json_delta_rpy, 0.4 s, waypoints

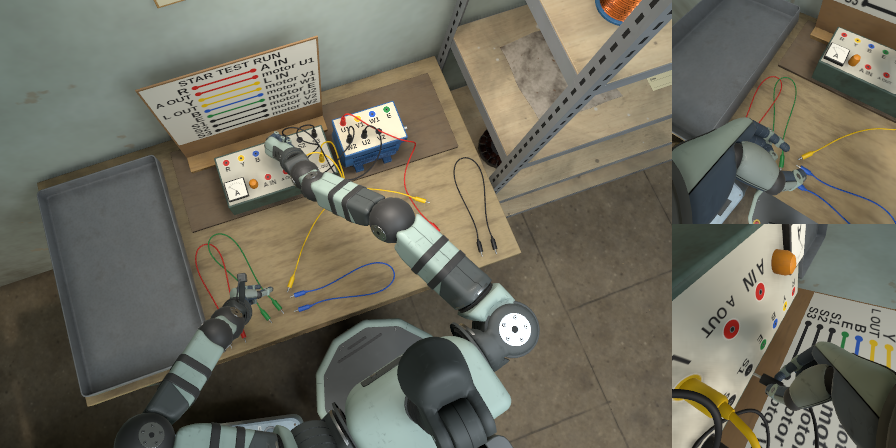R 749 -95 958, 54 -55 -64, 70 72 -2, 2, tips 14 29 104, 13 49 105, 6 38 53, -8 36 47. L 428 150 1010, -7 -75 -65, -56 -51 65, 18, tips 12 -18 104, 13 -61 105, 6 -36 62, -8 -34 55. Base. Camera 206 81 2268, 20 -13 -97, -54 -84 0

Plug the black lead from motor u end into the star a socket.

{"right": {"position": {"x": -0.3, "y": 0.1, "z": -9.0}, "rotation": {"roll": -0.5, "pitch": -0.4, "yaw": 0.0}, "grip": 0.00, "thumb": {"thumb_x": -0.8, "thumb_y": 7.4, "thumb_z": -2.1}, "index": {"index_x": 1.1, "index_y": -7.8, "index_z": -2.8}, "middle": {"middle_x": 0.0, "middle_y": -0.1, "middle_z": 0.5}, "ring": {"ring_x": 0.0, "ring_y": -0.2, "ring_z": 0.1}}, "left": {"position": {"x": 0.1, "y": -0.2, "z": 0.0}, "thumb": {"thumb_x": 0.1, "thumb_y": 0.1, "thumb_z": 0.0}, "index": {"index_x": -0.1, "index_y": -0.2, "index_z": 0.0}, "middle": {"middle_x": 0.0, "middle_y": 0.0, "middle_z": 0.1}, "ring": {"ring_x": 0.0, "ring_y": 0.4, "ring_z": -0.5}}}
